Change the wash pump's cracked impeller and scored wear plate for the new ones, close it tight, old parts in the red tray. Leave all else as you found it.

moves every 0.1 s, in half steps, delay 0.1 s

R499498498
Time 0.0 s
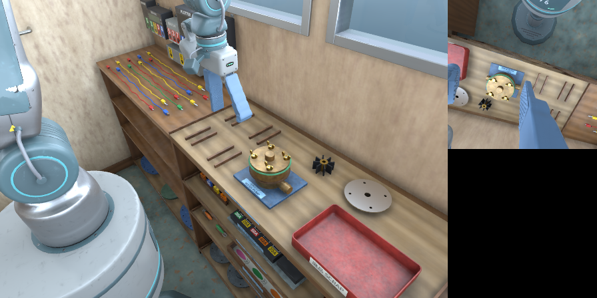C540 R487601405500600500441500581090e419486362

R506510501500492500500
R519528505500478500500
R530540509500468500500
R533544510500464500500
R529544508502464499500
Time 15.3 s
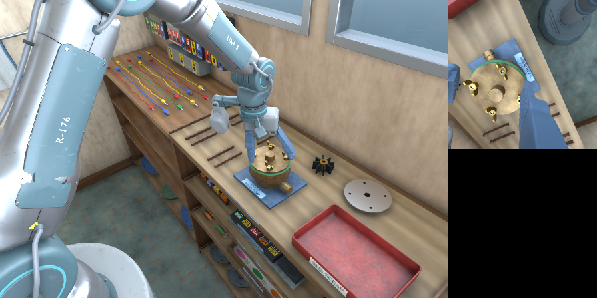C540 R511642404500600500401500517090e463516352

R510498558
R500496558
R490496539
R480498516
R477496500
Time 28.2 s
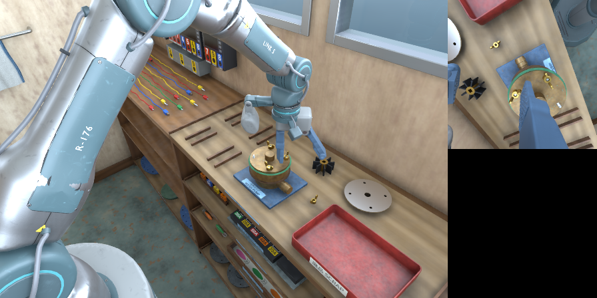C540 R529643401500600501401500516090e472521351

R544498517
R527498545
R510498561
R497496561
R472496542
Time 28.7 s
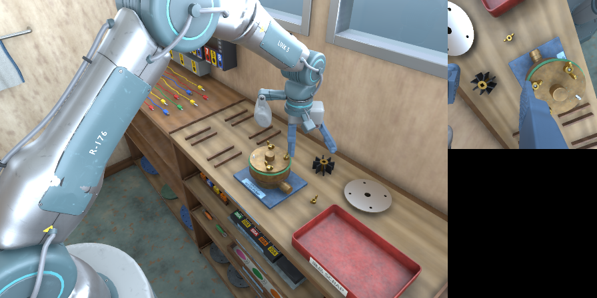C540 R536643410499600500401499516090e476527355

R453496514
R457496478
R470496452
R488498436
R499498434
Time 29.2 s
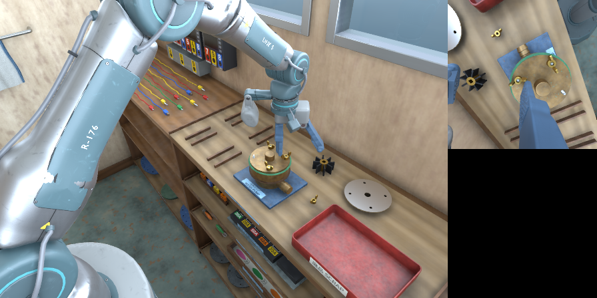C540 R528643408500600500401500516090e472524355

R525496455500500500500
R545496483
R542498518
R527498545
R511496560
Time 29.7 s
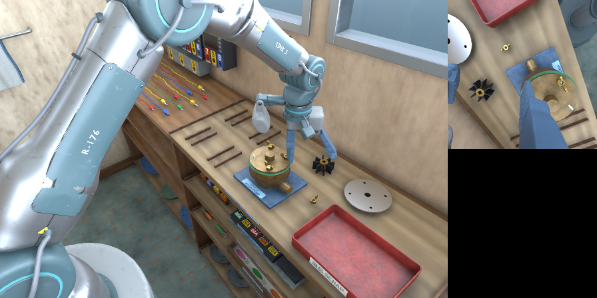C540 R535643403499600500401499516090e475524352

R497496561
R472498542
R453496514
R455496479
R470496452
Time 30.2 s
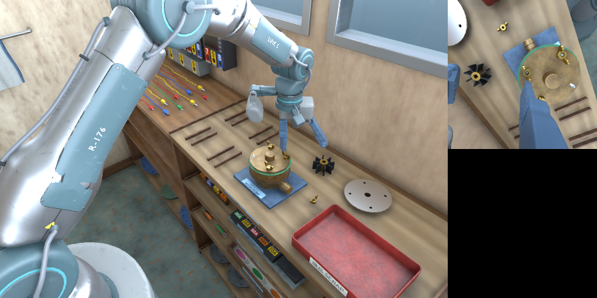C540 R530642414500600500401500516090e473527358

R488498436
R499498434
R525496455
R545496483
R544498517
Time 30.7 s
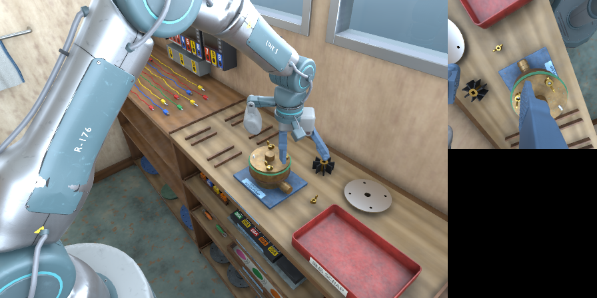C540 R530642401500600500401500516090e472521351

R527498545
R510496561
R497496561
R474498541
R454496516
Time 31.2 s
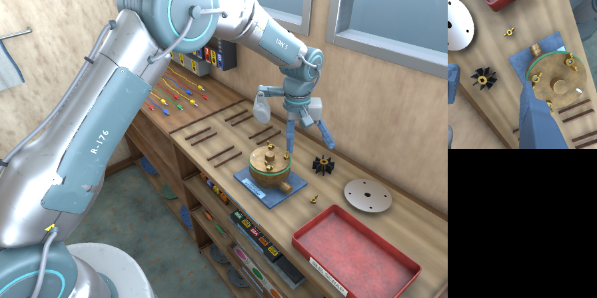C540 R535642413500600500401500516090e476528357

R455496479
R469496451
R486498434
R499498434
R527496456
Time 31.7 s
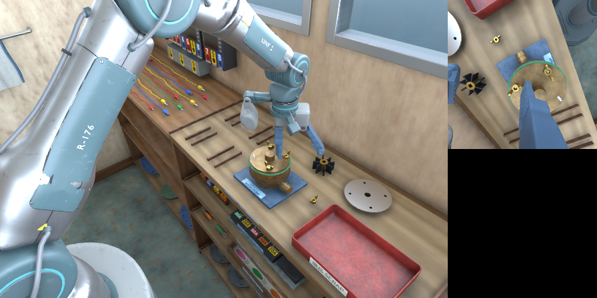C540 R527642405500600500401500516090e471522353

R545496483
R542498518
R527498545
R510498561
R499496557
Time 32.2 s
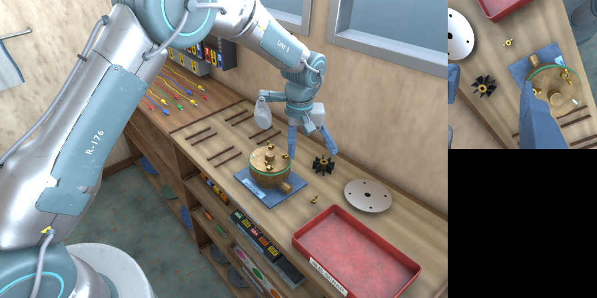C540 R536642407500600500401500516090e475525353

R488498537
R480496516
R476498501
R478496497500500500460
R481496495500500500460
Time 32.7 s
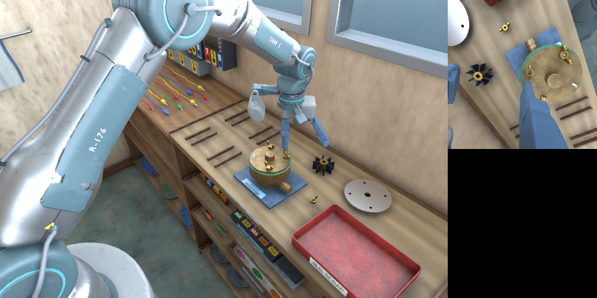C540 R532642414500600500401500516090e474528358

R481498492500500500460
R486498488500500500460
R491498489
hold
R499496496
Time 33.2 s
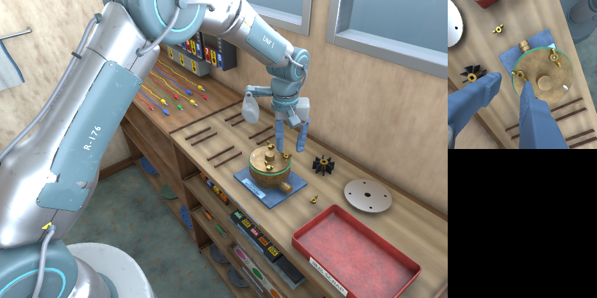C540 R529642412500600499401500516036e472525357

hold
hold
hold
hold
R492498499
R485500497
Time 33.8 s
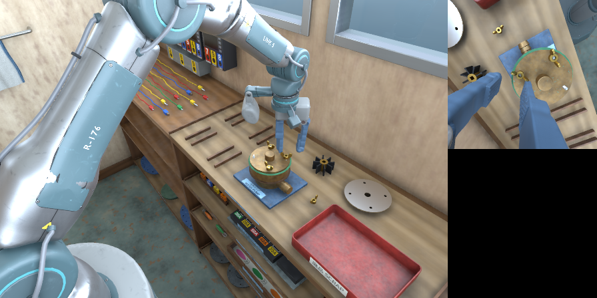C540 R529642412500600499401500516036e472525357

R486502488
R492504481
R498506481
R499506486
R498504491
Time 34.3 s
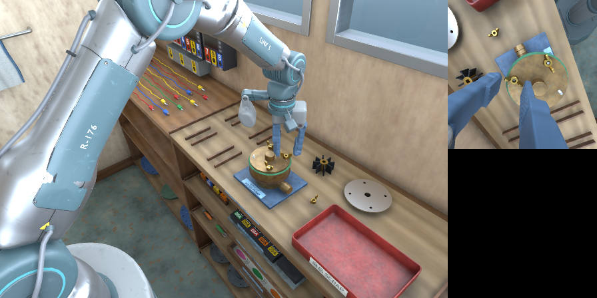C540 R527643410500600500401500516036e471524356

R498502494
R499502496
R498502497500500500489
hold
R499500498
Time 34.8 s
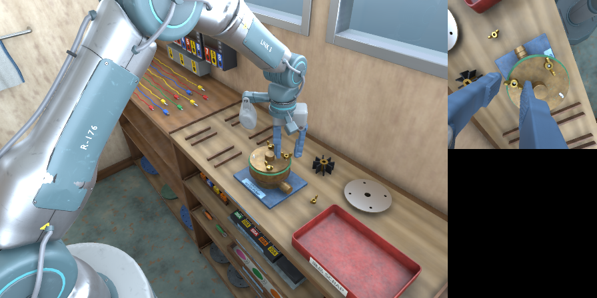C540 R527644409500600500401500516036e471524355

hold
R498498497
R498494497500498500494
R498488497
R499482498
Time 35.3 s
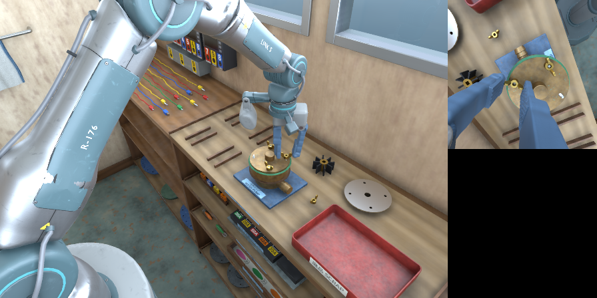C540 R527643409500600500401500515031e471523355

R499478498
R499472498
R499470498
R499478498
hold
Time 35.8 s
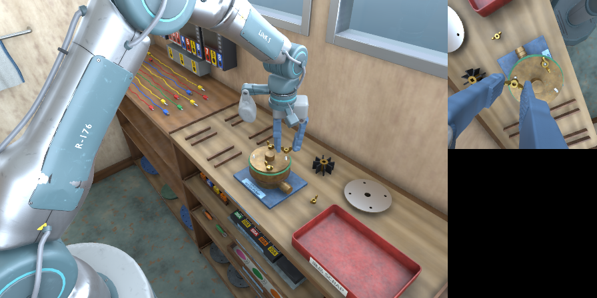C540 R527638409500600500401500515031e470521354

hold
hold
R526498485500488500500
R555500472500474500500
R574502462501466502500
